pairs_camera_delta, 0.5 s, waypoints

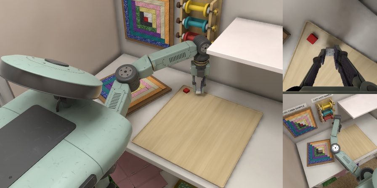R 283 -30 1412, 6 77 63, 100 0 -10, 24. Base. Camera 939, -6 -77 -63

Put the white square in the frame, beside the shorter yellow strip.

position x=-192 y=-25 z=+27 rotation rx=-1.5 ry=-18.5 rz=-15.0 grip=-10
